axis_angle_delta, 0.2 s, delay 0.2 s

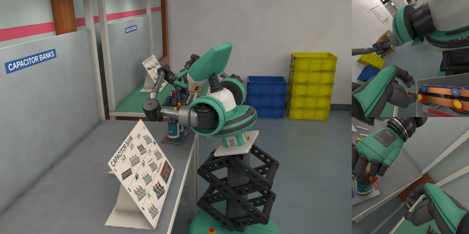R 454 -278 214, 1 1 -100, 76 65 1, 21, tips 15 29 124, 24 65 125, 7 64 125, -10 40 66, -22 39 59. L 376 -127 188, -1 0 -100, 75 66 -1, 21, tips 16 -29 125, 24 -65 126, 6 -65 125, -10 -41 66, -22 -39 59. Base. Camera -407 1566 784, 41 -84 -36, -90 -43 -3

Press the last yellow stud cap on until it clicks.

right position: 0.0 0.0 0.0; gripper: 2.1; thumb: 0.0 0.0 0.0; index: 0.0 0.0 0.0; ring: 0.0 0.0 0.0; little: 0.0 0.0 0.0
left position: 0.0 0.0 -0.9; rotation: 0.06 1.00 0.01 0.1; gripper: 2.1; thumb: 0.0 0.0 0.0; index: 0.0 0.0 0.0; middle: 0.0 0.0 0.0; ring: 0.0 0.0 -0.1; little: 0.0 0.0 0.0
base: 0.0 0.0 0.0
